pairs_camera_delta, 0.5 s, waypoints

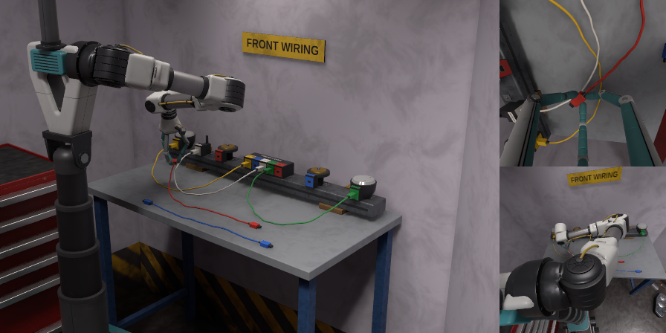R -301 -21 2486, 1 83 56, -97 14 -18, 16, tips 0 -17 199, 10 7 198, -11 7 198. Base. Camera 885, 0 -95 -32

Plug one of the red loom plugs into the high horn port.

position x=+75 y=-28 z=-2 rotation rx=-0.9 ry=+24.0 rz=+7.5 grip=-15 thumb thumb_x=+0 thumb_y=+17 thumb_z=-6 index index_x=-6 index_y=-11 index_z=-4 middle middle_x=+7 middle_y=-13 middle_z=-4 | base forward=+0 left=+0 turn_left=+0.0
